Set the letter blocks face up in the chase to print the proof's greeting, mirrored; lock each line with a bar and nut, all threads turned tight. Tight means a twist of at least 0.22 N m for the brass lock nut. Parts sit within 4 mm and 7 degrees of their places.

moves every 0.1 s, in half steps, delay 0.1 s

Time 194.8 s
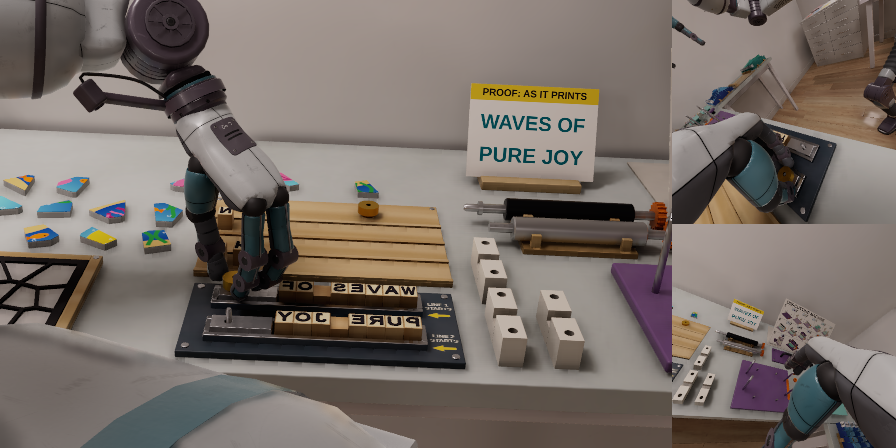C527 R594549418500600500538500593119t521486652i530630654m506630655e608548295 L476617455500600500418500558020t521467653i534427655m509425654e356548431

Lt502475492
Lt502475492i497515495m499513495
hold
L500500500500506500500m499513494
L498500501500514500500i497515494
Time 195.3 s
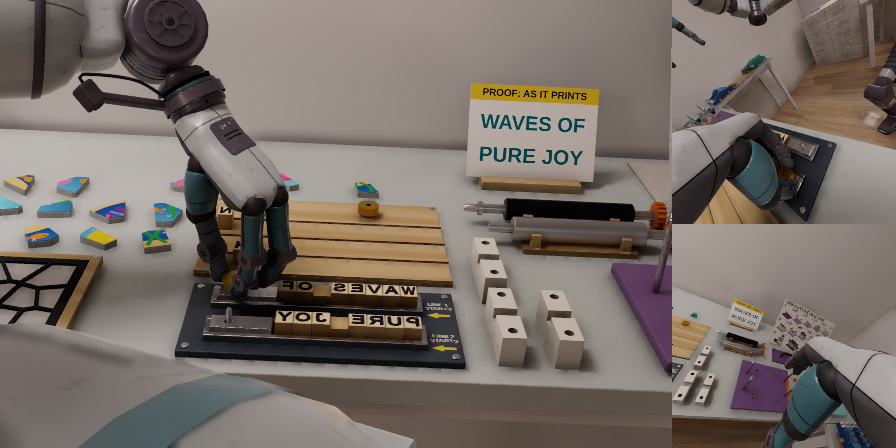C527 R594549418500600500538500593119t521486652i530630654m506630655e608547295 L476617455500600500418500558014t522463652i534428655m508428654e355548431

L498500501500524500500e521498506
L500500500500530500500
L500500500501534502500
L500500500501536502500
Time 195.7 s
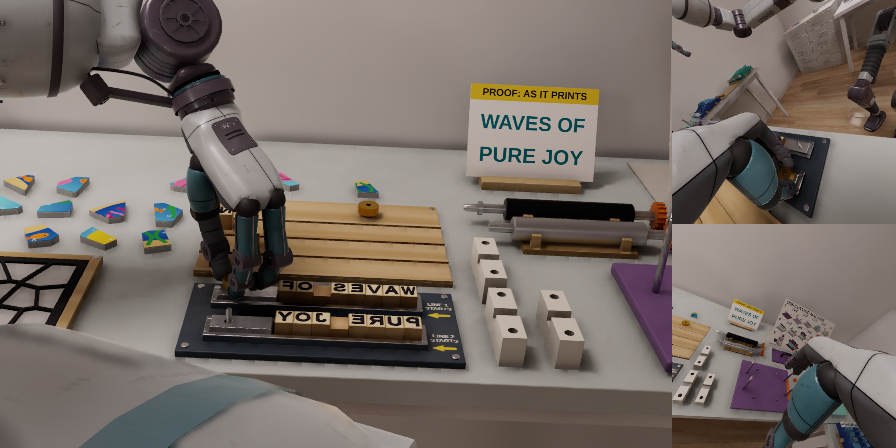C527 R594549418500600500538500593119t521486652i530630654m506630655e608547295 L476617455501600500427501569014t522463652i534428655m508428654e359548433

L500500500501536502500
L498500501498534501500
L500500500498534501500e538496507
L500500500500534500500
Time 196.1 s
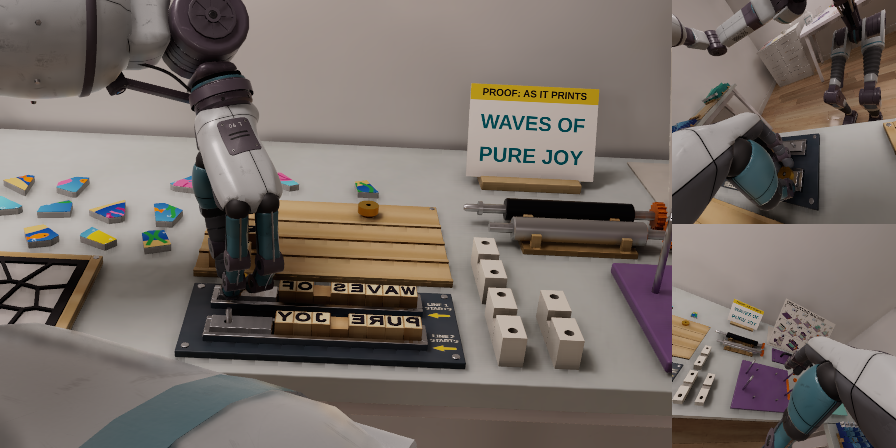C527 R594549418500600500538500593119t521486652i530630654m506630655e608547295 L476617455500600499449501586014t522463652i534428655m508428654e366551434

L500500500501536502500
L500500500501534502500
L500500500501534502500
L500500500500534500500e532496504
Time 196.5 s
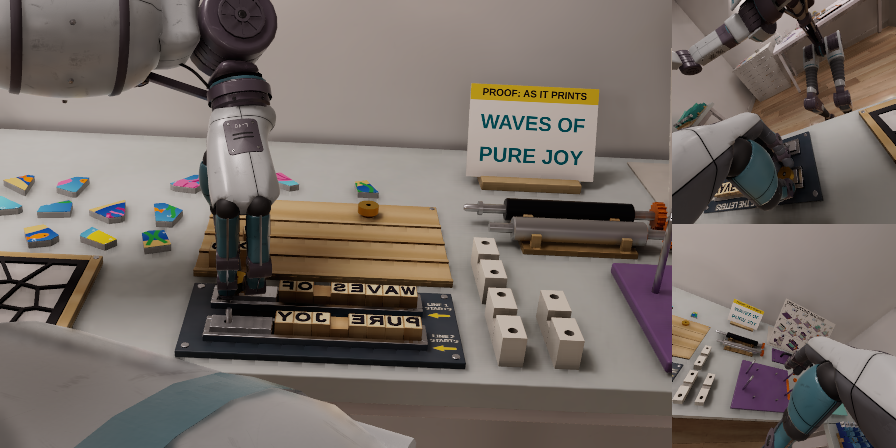C527 R593549418500600500538500593119t521486652i530630654m506630655e608547295 L476617455500600500469500595014t522463653i534428655m508428654e373551436

L500500500500536500500
L500500500501534502500t501474491
L500500500501534502500
L501500502501534502500
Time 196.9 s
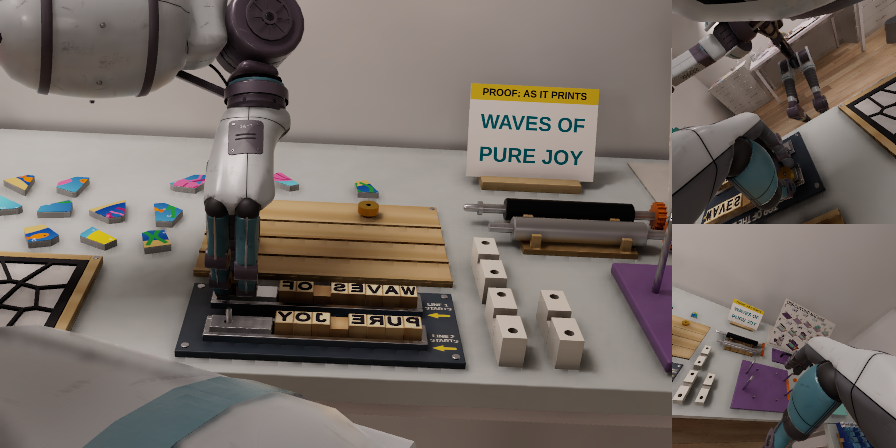C527 R593549418500600500538500593119t521486652i530630654m506630655e608548295 L476617455501600500495500600014t521463653i534428655m508428654e380550437

L501500502500534503500e535492501
L501500502501534502500
L501500502500528500500
L500500500500520500500
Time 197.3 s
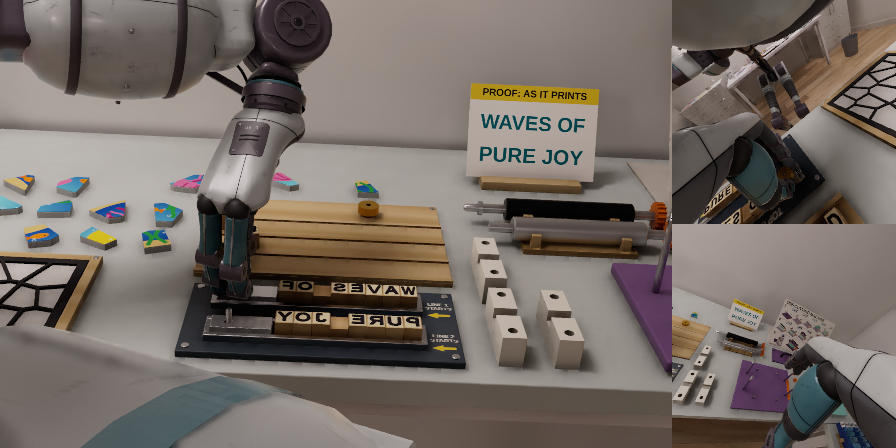C527 R593549418500600500538500593119t521486652i530630654m506630655e608548295 L476617455500600500519500598014t521463652i534428655m508428654e386550437

L501500502500510500500
L503500500501504502500
R500500500
hold
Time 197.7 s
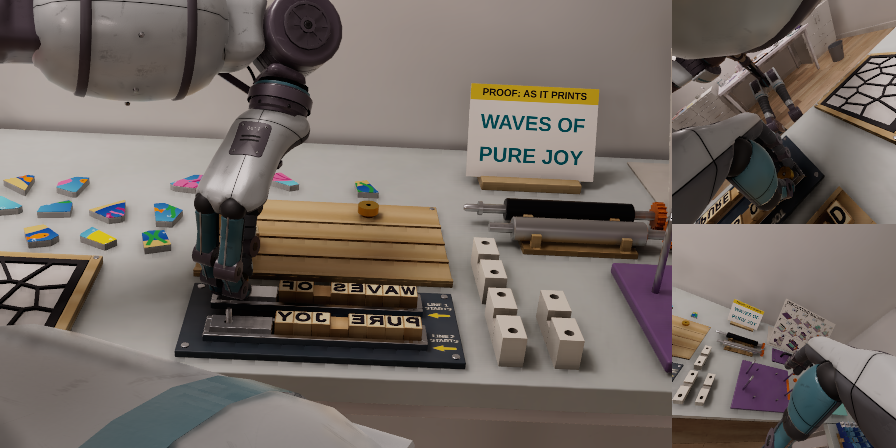C527 R593549418500600500538500593119t521486652i530630654m506630655e608548295 L476617455500600499526501597014t521463652i534428655m508428654e388550437

Lt501481494i498511496m500509496
L500500500500496500500t500493499i499504499m500503499
L500500500500490500500t500501500i500499500m499500500
L501500502502474499500m500499500e482496500
L501500502502458499500i500499500
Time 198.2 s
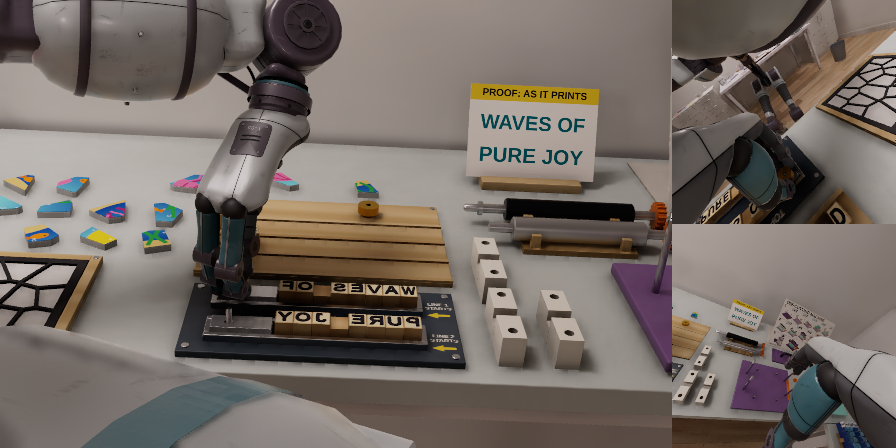C527 R593549418500600500538500593119t521486652i530630654m506630655e608548295 L476617455499600499523501597017t521464653i534427655m508427654e388550437

L500500500500436500500t500501500m500499500
L500500500499418498500t500503500i499498499m500498499e427504494
L498500501499408498500t500507500i499492499m500491499
L497500500500406497500t501506500i499490499m501491500e399494484
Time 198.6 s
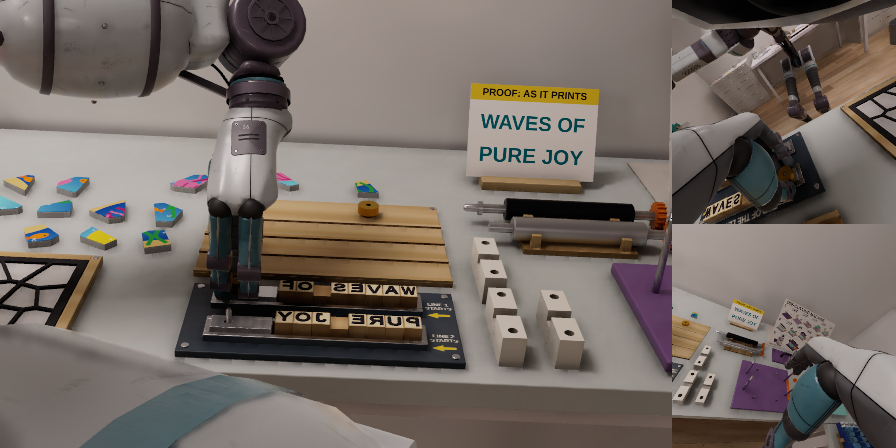C527 R593549418500600500538500593119t521486652i530630654m506630655e608548295 L476617455499600500482500598021t521466653i534424655m508425654e378550436

L499500498500406497500t501502501
L500498500500406497500t501499501i500498501e403484476
L498500501499406496500t500497500
L497500500499408496500e417464471
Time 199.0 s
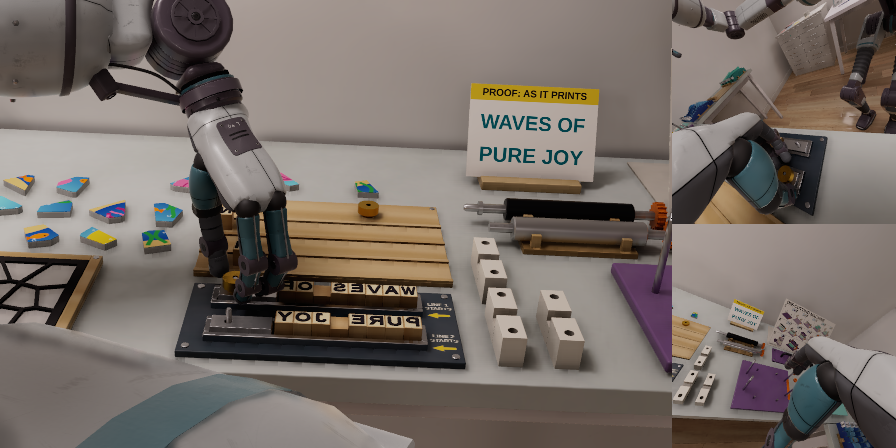C527 R593549418500600500538500593119t521486652i530630654m506630655e608548295 L476617456498600500426498567034t521470653i533415654m509416654e360548433

L499500498500416497500
L500498497500424497500t500499500
Re500500500 L500500500502430496500e466448479
L500500500503436497500
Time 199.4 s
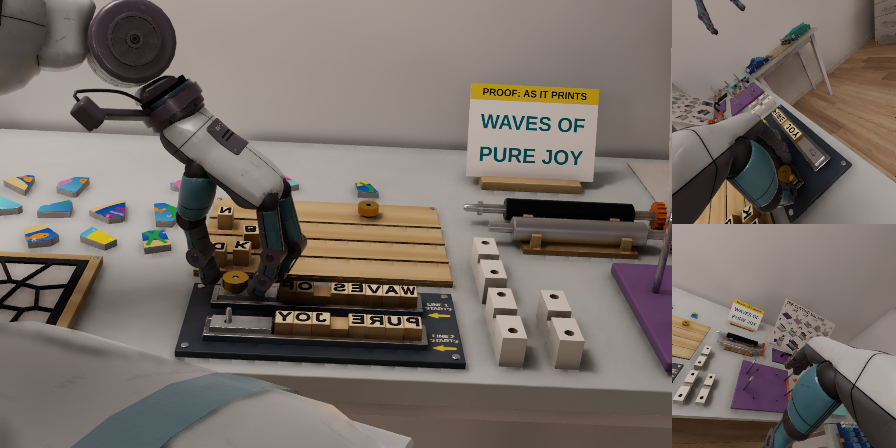C527 R593549418500600500538500593119t521486652i530630654m506630655e608547295 L476617456499600499401499513032t521468653i533416655m509416654e347540428

L499500498502442499500
L499502498500444500500e492470491
L499502498500442500500e489504496
L500502500500440500500
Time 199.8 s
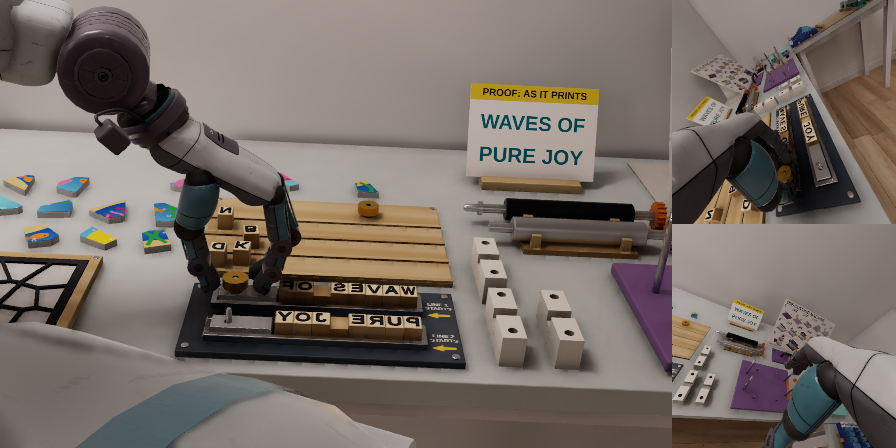C527 R593549418500600500538500593119t521486652i530630654m506630655e608548295 L476617456500600499404500471031t521468653i533416655m509416654e344531425

L498500501503438500500
L500500500503434500500i500500499
L502500499501428502500
L502500499500420500500e553494518
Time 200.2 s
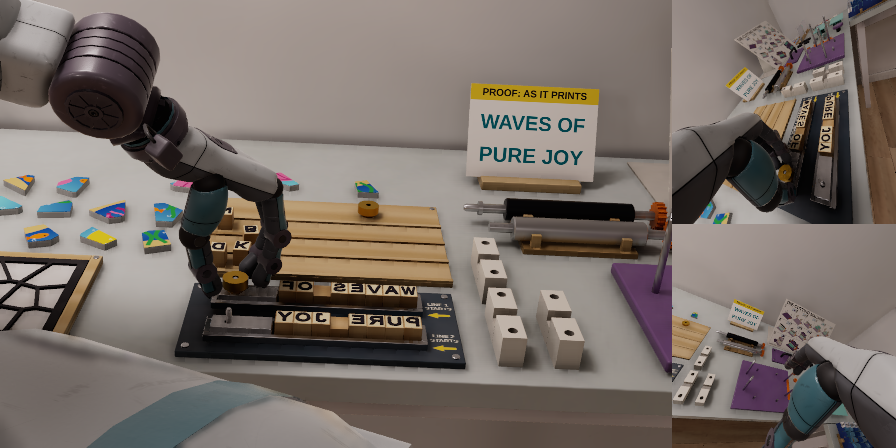C527 R593549418500600500538500593119t521486652i530630654m506630655e608548295 L476617456500600499426500433031t521468653i533416655m509416654e345532426

L501498502501412502500
L502500499501408502500
L502500499501406502500e599492526
L502500499500406503500
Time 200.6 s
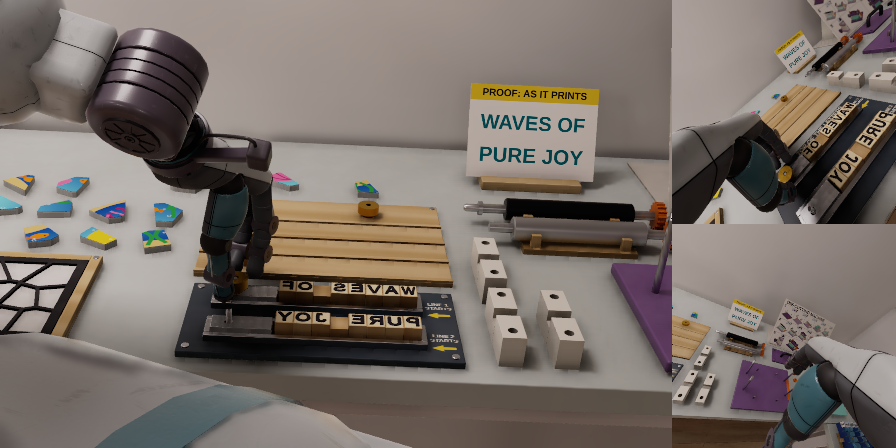C527 R593549418500600500538500593119t521486652i530630654m506630655e608548295 L476617456501600499477499403031t521468653i533417654m509416654e357532430

L502498499501406504500i500498500e609490520
L500504497498406504500t500496500i500502500m500503500
L502502499498406504500t500495500m500504500e597504512
L500502497498418504500m500504500e588484504
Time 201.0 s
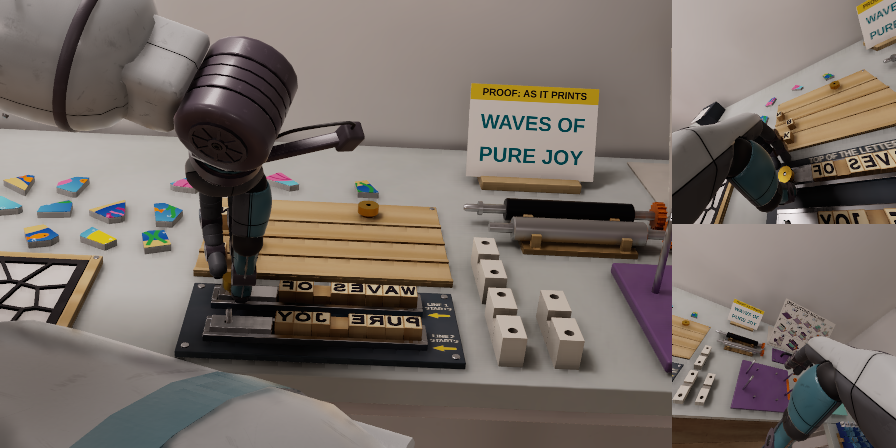C527 R593549418500600500538500593119t521486652i530630654m506630655e608547295 L476616456502600500541499409030t521467653i533416654m509417654e376531434

L500500497500436506500t500499500i500503500m500504500e574468497
L499498498500456503500t500501500i500503501m500504501e550466494
L499500498500472503500m500504501e534474494
L501498502498486501500i500504500m500505500
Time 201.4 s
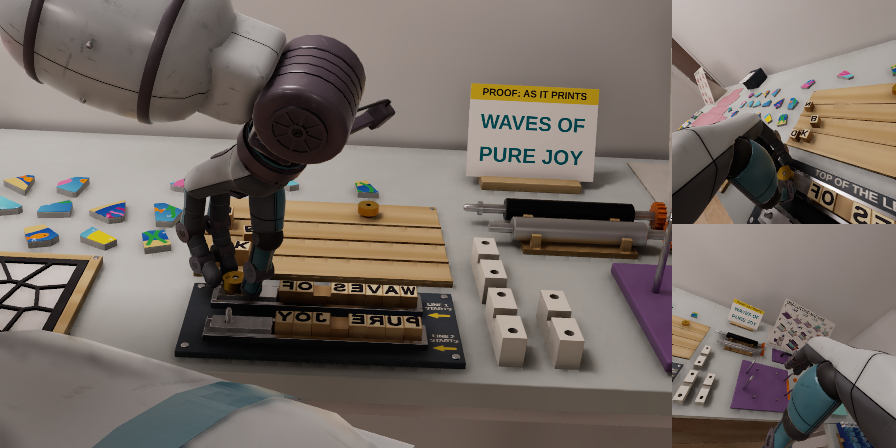C527 R594549418500600500538500593119t521486652i530630654m506630655e608548295 L476617455501600500578500438023t521465653i533420654m509422654e389528434

Li500506500m500501500
L500500500i500506500m500500499
Li500505500
Lt501492498i500503498m500505498
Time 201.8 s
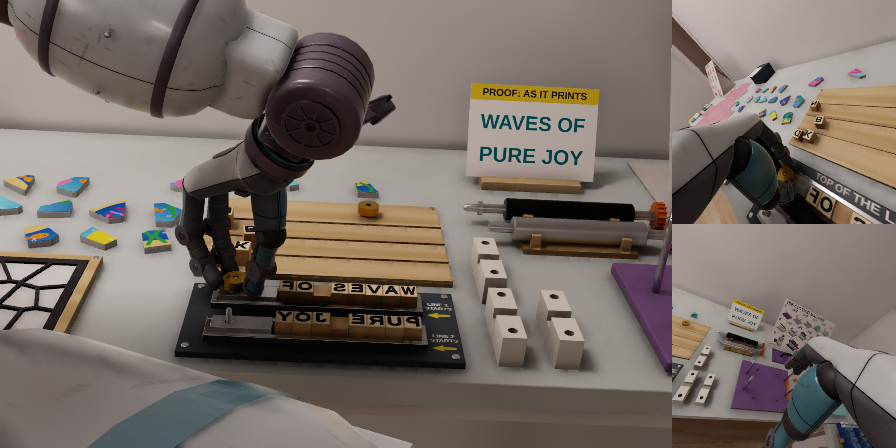C527 R593549418500600500538500593119t521486652i530630654m506630655e608548295 L476617456500600500582500443021t521466653i534425655m509424655e392526434

L502500499500512500500t502483496i499506497m499509497e497488497
L503502497501530502500t502481495i498508497m499509497
L502500499501554502500t502480494i498510497m499509496
L500500500500574500500t502478493i498512496m500511495e439484494
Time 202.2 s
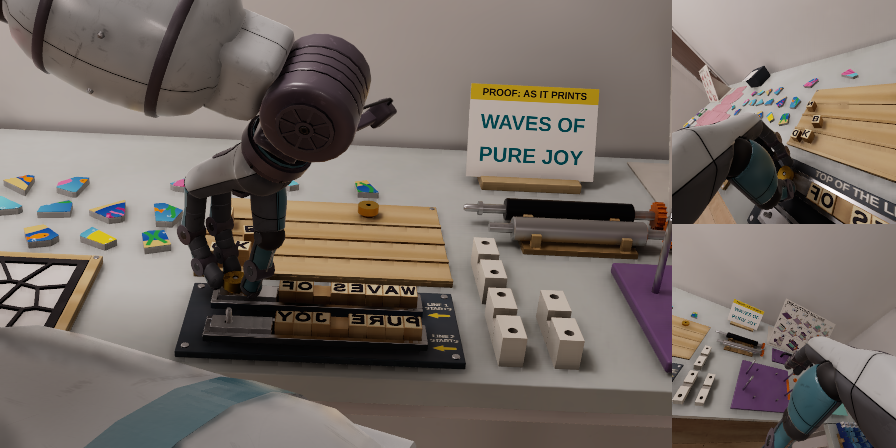C527 R593549418500600500538500593119t521486652i530630654m506630655e608548295 L476617456500600500576500436017t522463653i534425655m508426654e391524433

L500500500499586498500t501477492i498514495m500512495
L500500500500590497500t500474491i497514495m500513495e411492489
L500500500500590497500
L500500500499590498500e402504484
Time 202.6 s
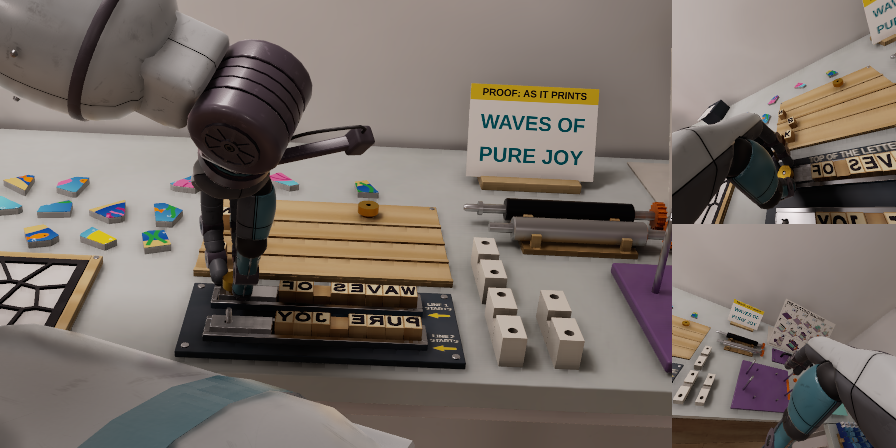C527 R593549418500600500538500593119t521486652i530630654m506630655e608548295 L476617456499600500530500405014t523462653i534426654m509427654e377522432

L500500500499592498500i498514495e401504480
L500500500499592498500
L500502500499590498500e414516479
L500502500499588498500e429508479
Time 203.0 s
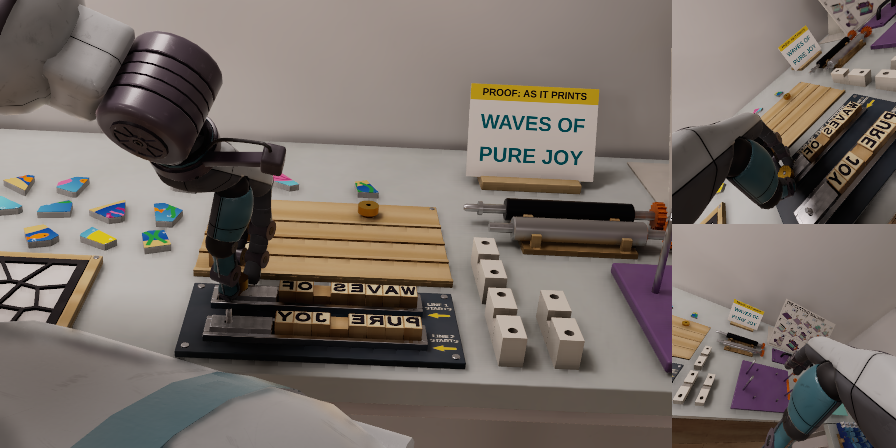C527 R593549418500600500538500593119t521486652i530630654m506630655e608548295 L476617456499600500466500406014t523462653i534426654m509428654e358522428

L500502500499580498500e455490481
L502502499499568498500e474482485
L502502499499560498500
L502502499499556498500t499474491
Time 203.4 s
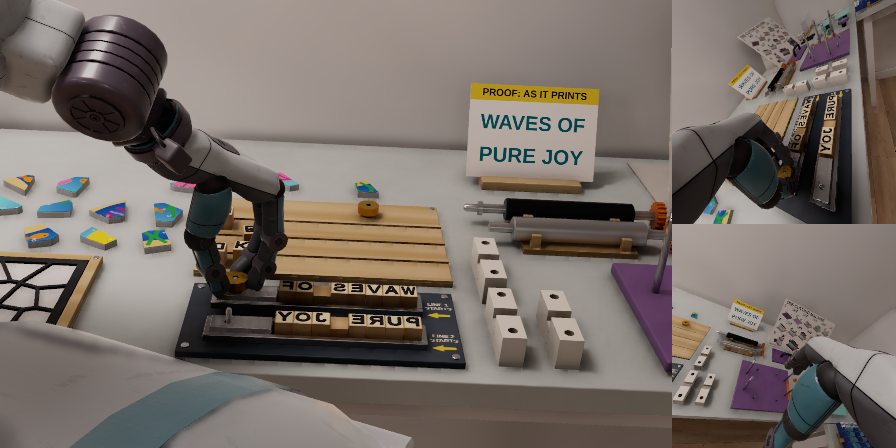C527 R593549418500600500538500593119t521486652i530630654m506630655e608547295 L476617456499600501424500435014t523461653i534426654m509428654e349521424

L502502499497554500500e484544506
L502502499497554500500e478576511
L502502499499556498500e480598514
L502502499500560500500e492604515
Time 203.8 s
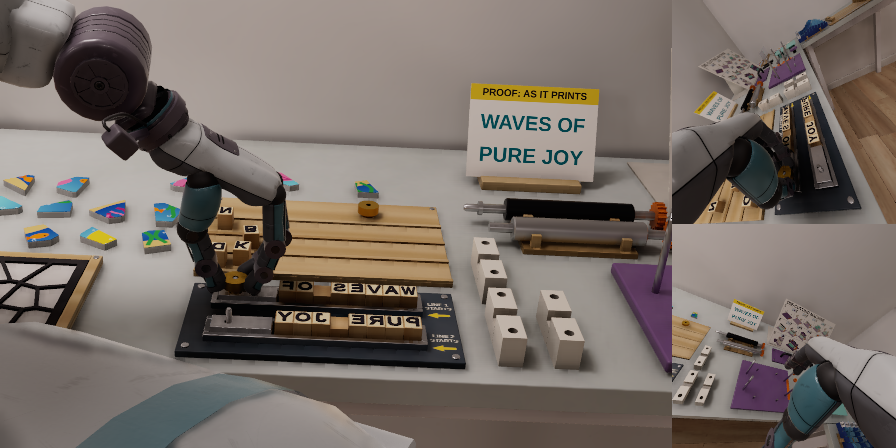C527 R593549418500600500538500593119t521486652i530630654m506630655e608548295 L476617456500600500404500473014t522462653i534427654m509428654e345528425

L502502499498566501500
L500502497498572501500
L500502497498582501500
L500500497498588501500e565542526
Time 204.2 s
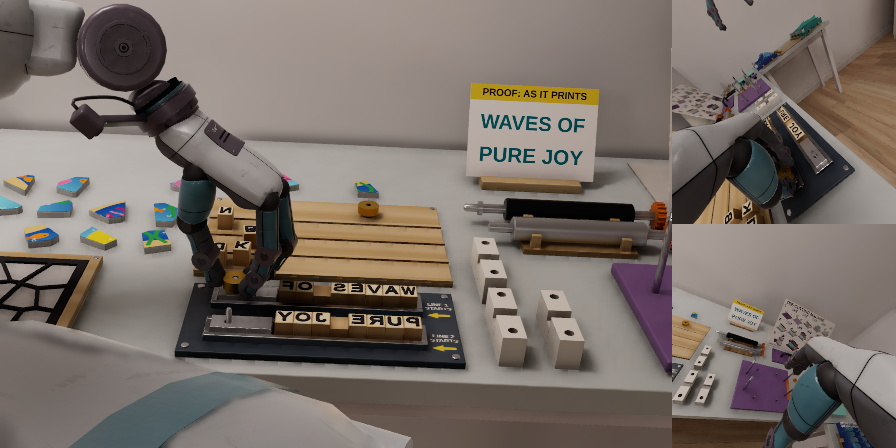C527 R593549418500600500538500593119t521486652i530630654m506630655e608547295 L476617456500600501402500518014t522462653i534427654m509428654e346545428

L500500497498592501500
L500500497500592503500e589520527
L500500497500592503500
L500500497501592504500t498474491e600504522
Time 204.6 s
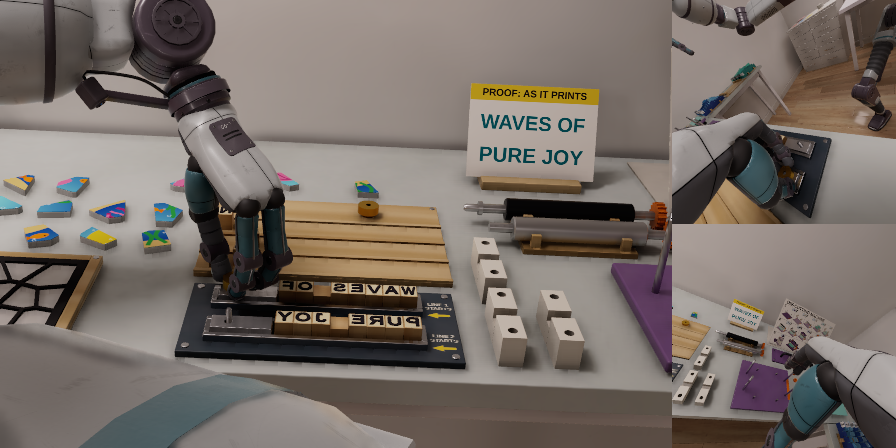C527 R593549418500600500538500593119t521486652i530630654m506630655e608548295 L476617456502600501431501572014t522462653i534427654m509428654e359553433

L500500497500594506500
L500500497500594506500e601482513
L502500499501592504500e594476509
L500498497504586505500
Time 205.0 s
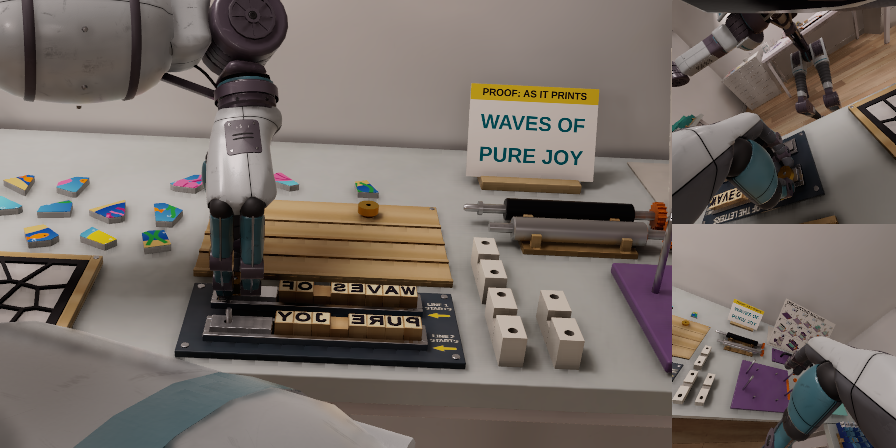C527 R593549418500600500538500593119t521486652i530630654m506630655e608548295 L476617455502600499488501599014t521462653i534427654m509428654e378553436

L500500497502570506500e565486502
L500500500501548504500e545478501
L500498500501524504500
hold
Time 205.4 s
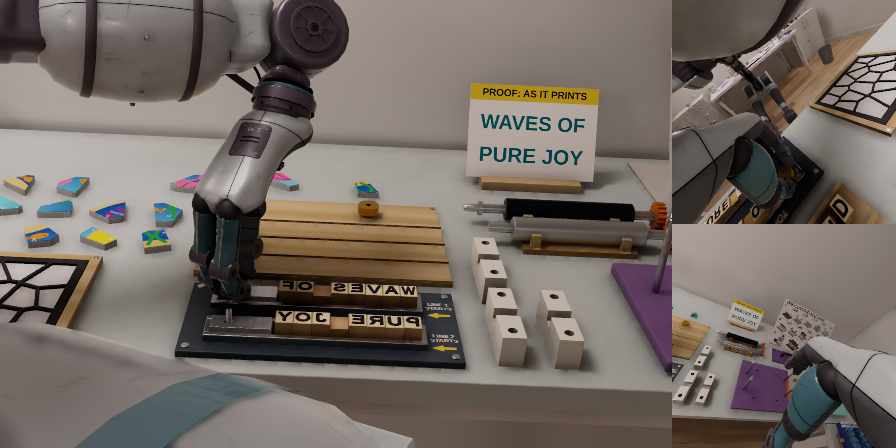C527 R593549418500600500538500593119t521486652i530630654m506630655e608548295 L476617455501600499534500594014t521462653i534427654m509429654e390549437

hold
hold
L500500500501496502500t500484495i498508497m500507497
L500500500503490503500t500497500i500501500m500501500
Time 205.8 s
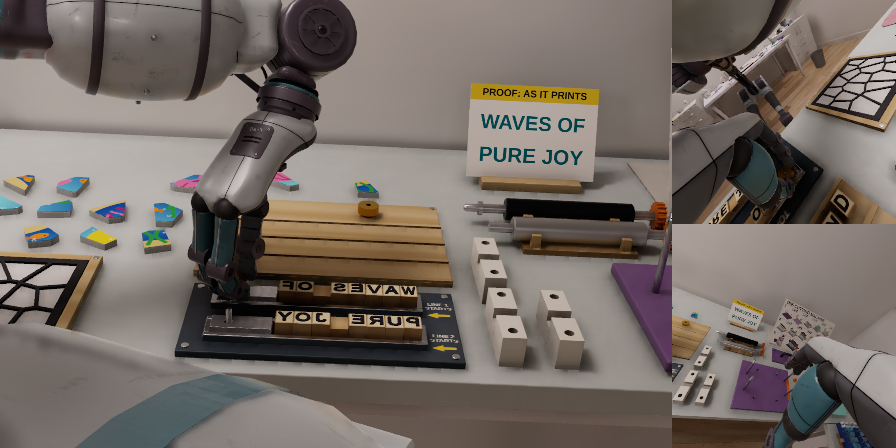C527 R593549418500600500538500593119t521486652i530630654m506630655e608548295 L476617455500600500539500592014t521462653i534427654m509429654e391548437

L497500500501476502500t500501500i500499500m500499500
L498500501501458502500e470500499
L498500501502434499500t500500499m500499499
L498500501502416499500t501500500i500499500e425502496
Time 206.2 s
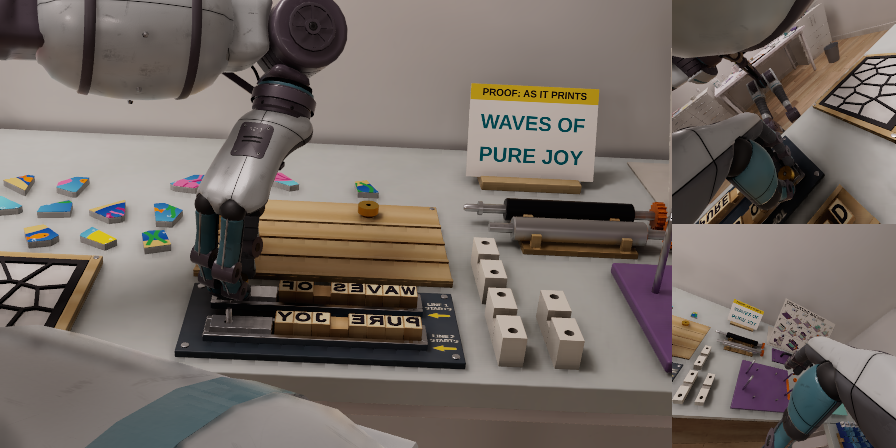C527 R594549418500600500538500593119t521486652i530630654m506630655e608548295 L476617455499600500524500597018t520465653i535425655m509427654e388549437

L497500500500404497500t501503500i500496500m500497500
L497500500500402497500t501506500i499492500m500490500e403498488
L497500500500402497500t501505500m500489500
L498498501500404497500t501501500m500493500e398484477
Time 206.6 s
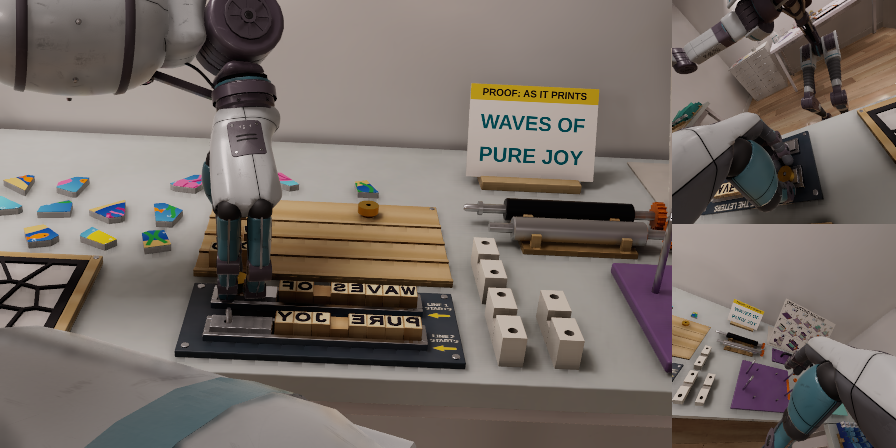C527 R593549418500600500538500593119t521486652i530630654m506630655e608548295 L476617455499600501470498596023t521467653i535422655m509424654e372549436

L498500501499404496500t500498500m500499500
L498500501500404494500t500498500m500501501e413470472
L497502500500410497500
L497500500502418496500t500499500
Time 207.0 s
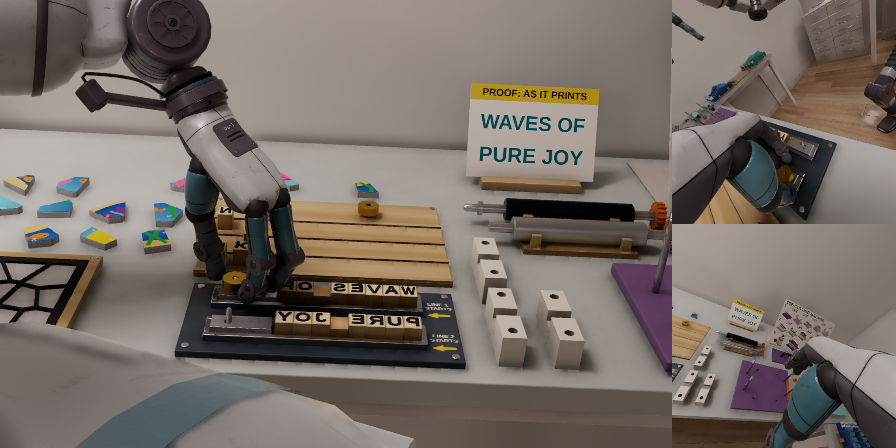C527 R593549418500600500538500593119t521486652i530630654m506630655e608547295 L476618456498600501413498549032t521469653i534416655m509416654e354545431

Re500498500 L500500500502426496500e459450477
L500500500500434497500
L500500503502440499500
L500500506502442499500
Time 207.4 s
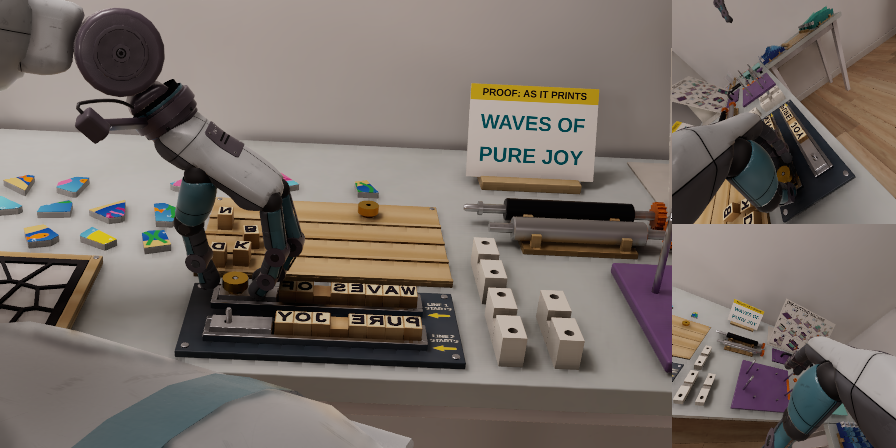C527 R593549418500600500538500593119t521486652i530630654m506630655e608547295 L476617455499600500400499503031t521468653i535417655m509416655e346535426

L498502507502444499500e495468491
L498502501502444499500e490508498
L499502498503444500500e490534503
L500502500503438500500e502538509
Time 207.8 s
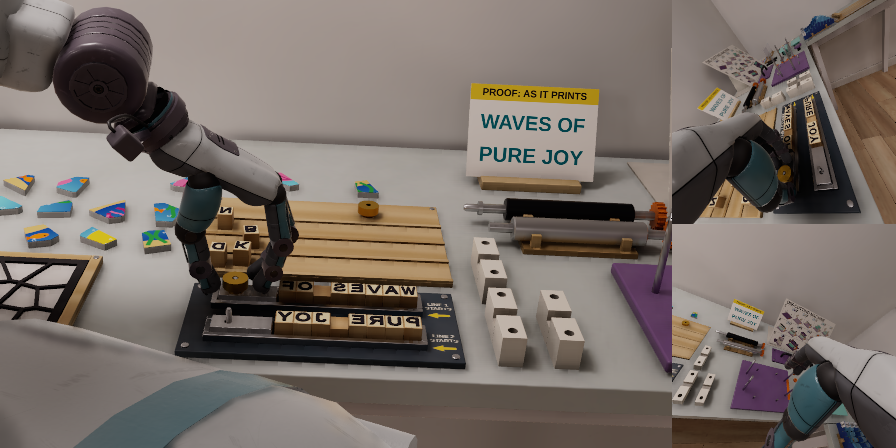C527 R594549418500600500538500593119t521486652i530630654m506630655e608547295 L476617456499600500408499460031t521468653i534417654m509416655e344530425

L500500500503432500500
L501500502502424499500
L501498502503414500500e555498521
L500500500501408502500e577490526
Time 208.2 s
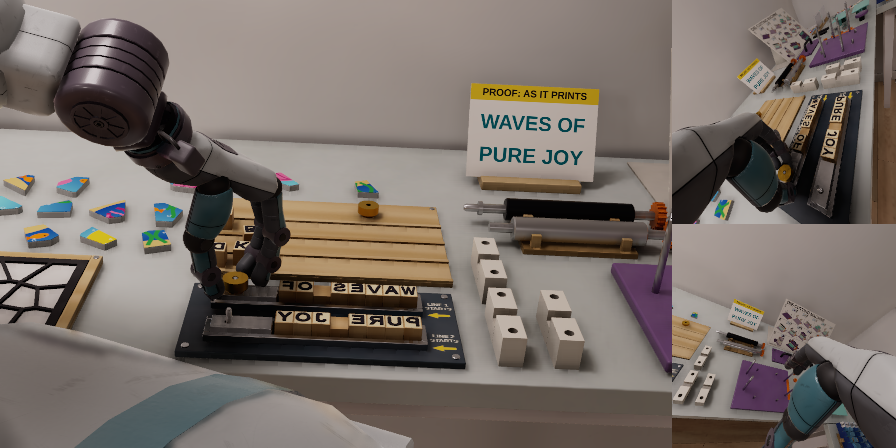C527 R593549418500600500538500593119t521486652i530630654m506630655e608547295 L476617456500600500437500422031t521468653i534417655m509416655e346535427

Re500500500 L502498499501404502500e594486527
L502500499501404502500
L502500499503402503500e607498527
L503498500503402503500t500499500i500502500m500503500e608498521
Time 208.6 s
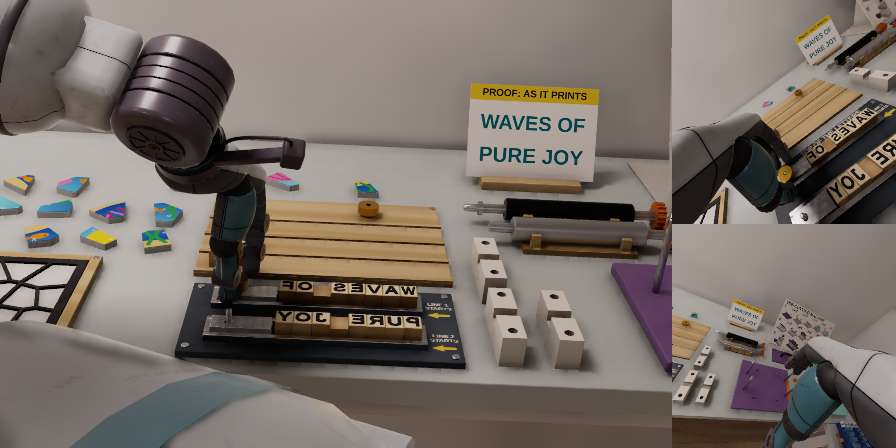C527 R593549418500600500538500593119t521486652i530630654m506630655e608547295 L476617455501600500498500400031t521468653i534417655m509416655e362534432

L502498499501404504500t500496500i500505500m500506500e608496515
Re500500500 L500502497498408504500e603476506
L502500499500424503500t500496500i500505500m500506500e591448496
L502498499500444503500t500501500i500505500m500506500e569458494
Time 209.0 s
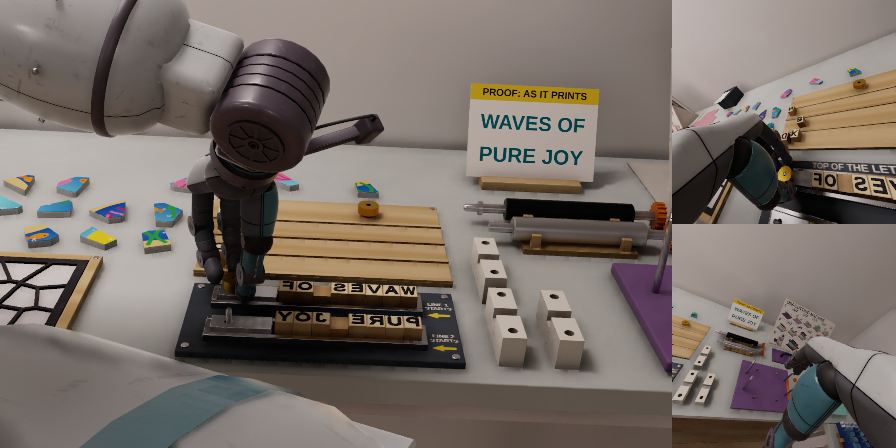C527 R593549418500600500538500593119t521486652i530630654m506630655e608547295 L476617456501600500561500420024t521465653i534421655m509421655e382533435

L499498498500464503500t500502500i500505500m500506500e546476495
L500498500500480503500i500505500m500500499e526484496
L500500500t501494499i499503499m500505498
L502500499498498501500t502482496i499507497m499509496
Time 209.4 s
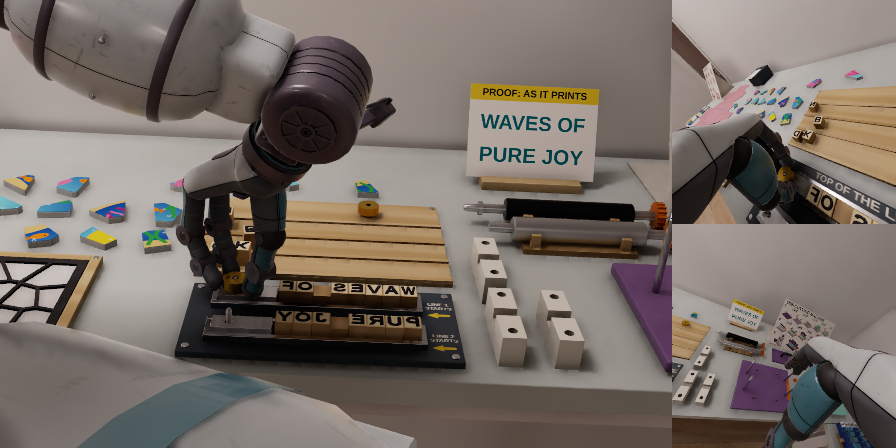C527 R593549418500600500538500593119t521486652i530630654m506630655e608547295 L476617456500600501581501442021t521466653i534426655m509425655e391526434

Lt502479494i498508496m499511495
Li498509497
L500498500500504500500t501481495i498510497m500511496
L500498500500520500500
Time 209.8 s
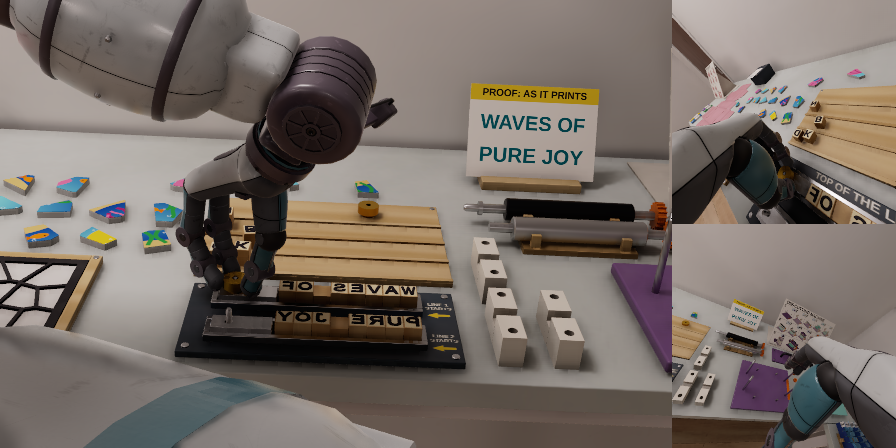C527 R593549418500600500538500593119t521486652i530630654m506630655e608548295 L476617456499600501582501442015t522462653i534426654m509426654e392526434

L500498500499540498500e470486496
L500498500499564498500t501481494
L500498500500580500500e433482492
L500498500500590500500e420488490
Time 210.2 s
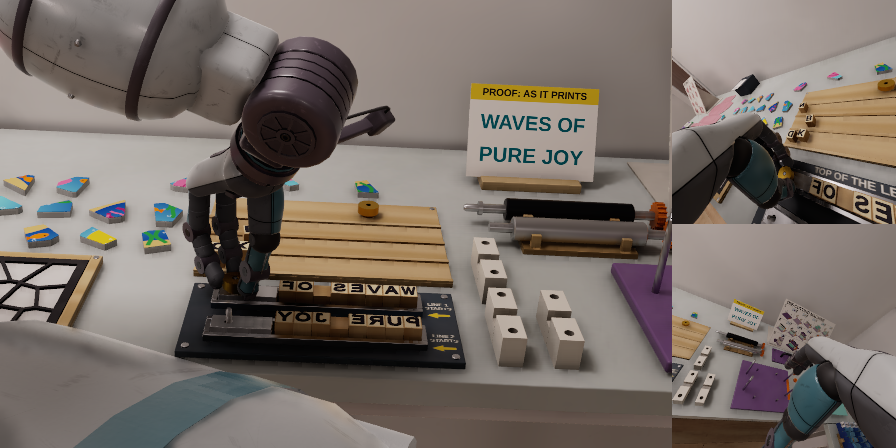C527 R593549418500600500538500593119t521486652i530630654m506630655e608547295 L476617456500600500564500423015t522462653i534427654m509426655e386524433

L500500500500592500500t501478493i498511496m499512494e407492487
L500498500499592498500t502476492i498512496m499513494
L500500500499590498500t502473490i497514495m499514493e401506482
L500500500499590498500e401510480
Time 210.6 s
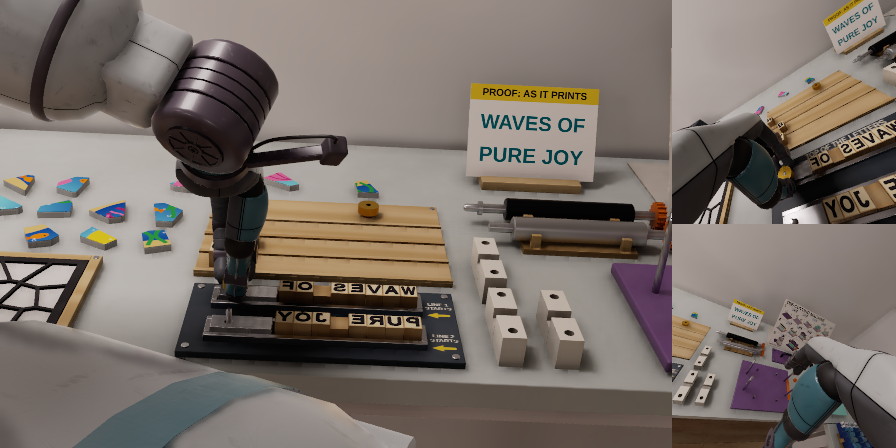C527 R593549418500600500538500593119t521486652i530630654m506630655e608547295 L476617456499600500514500401015t522462653i534427654m509427655e370523431

L499500498500592497500e408510476
L500500500497590497500
L500500500497584497500e438506480
L502500499497560497500t497474491e467494486
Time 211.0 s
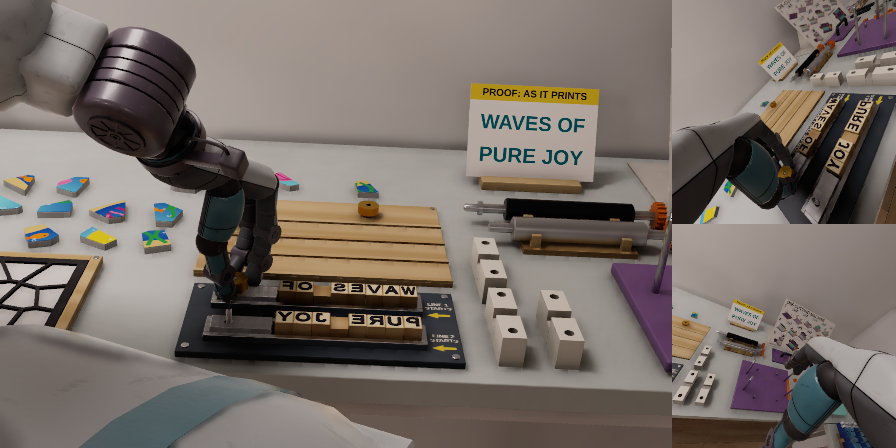C527 R593549418500600500538500593119t521486652i530630654m506630655e608548295 L476617456498600501452500412015t524462653i533426655m509427654e352524427

L500500497499536498500e487484490
L500500497499524498500t493473491i498516494
R502500499 L502500499500500500500
hold
